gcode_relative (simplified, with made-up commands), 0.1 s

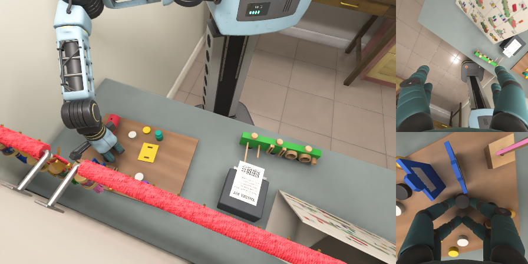R 335 -558 807, -1 1 -100, -78 -62 0, 22, tips 19 -18 131, 19 20 131, -19 7 127, -19 -7 127. L 539 205 1261, 0 0 -100, 0 -100 0, 112, tips 19 66 131, 19 -66 131, -19 -66 131, -19 66 131. Base. Camera 694 -369 1463, -49 14 -86, 23 97 3

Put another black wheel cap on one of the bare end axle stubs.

T1 G91 G1 X2.9 Y13.8 Z7.2 A0.0 B0.0 C5.0 S7.1
T1 M100 (index) 0.0 1.3 1.2
